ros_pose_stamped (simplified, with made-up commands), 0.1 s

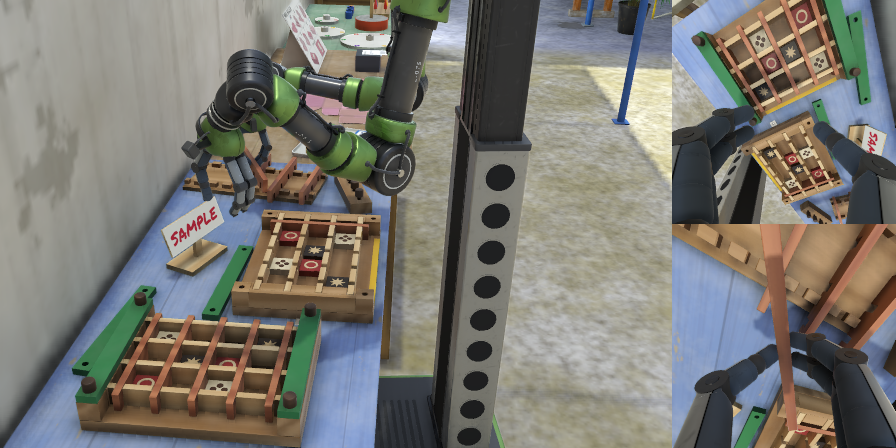R 441 -291 133, -2 -2 -100, -95 -31 3, 6, tips 0 -12 143, 12 11 146, -12 11 146. L 439 390 351, 3 2 -100, 76 -64 1, 59, tips 0 39 146, 12 -38 147, -12 -38 147. Base. Camera 287 1548 914, -3 -88 -47, -100 4 1
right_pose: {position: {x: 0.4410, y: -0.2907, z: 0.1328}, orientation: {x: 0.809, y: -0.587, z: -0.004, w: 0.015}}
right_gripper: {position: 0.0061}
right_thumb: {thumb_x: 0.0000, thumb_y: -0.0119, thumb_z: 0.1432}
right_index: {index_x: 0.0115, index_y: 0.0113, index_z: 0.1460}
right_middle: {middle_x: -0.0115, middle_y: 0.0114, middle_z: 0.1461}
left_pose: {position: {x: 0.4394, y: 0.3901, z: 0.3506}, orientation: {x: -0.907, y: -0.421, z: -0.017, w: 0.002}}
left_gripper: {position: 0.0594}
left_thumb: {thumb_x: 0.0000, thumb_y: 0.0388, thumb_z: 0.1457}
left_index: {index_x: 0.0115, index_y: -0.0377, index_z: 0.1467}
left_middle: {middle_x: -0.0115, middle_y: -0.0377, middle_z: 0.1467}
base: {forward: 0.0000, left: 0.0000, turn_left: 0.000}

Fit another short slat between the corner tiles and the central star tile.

right_pose: {position: {x: 0.4018, y: -0.2227, z: 0.1353}, orientation: {x: 0.879, y: -0.477, z: -0.008, w: 0.015}}
right_gripper: {position: 0.0000}
right_thumb: {thumb_x: 0.0000, thumb_y: 0.0146, thumb_z: 0.1278}
right_index: {index_x: 0.0115, index_y: -0.0127, index_z: 0.1330}
right_middle: {middle_x: -0.0115, middle_y: -0.0134, middle_z: 0.1333}
left_pose: {position: {x: 0.4394, y: 0.3900, z: 0.3507}, orientation: {x: -0.907, y: -0.421, z: -0.017, w: 0.002}}
left_gripper: {position: 0.0597}
left_thumb: {thumb_x: 0.0000, thumb_y: 0.0387, thumb_z: 0.1458}
left_index: {index_x: 0.0115, index_y: -0.0385, index_z: 0.1467}
left_middle: {middle_x: -0.0115, middle_y: -0.0386, middle_z: 0.1467}
base: {forward: 0.0001, left: 0.0000, turn_left: 0.000}
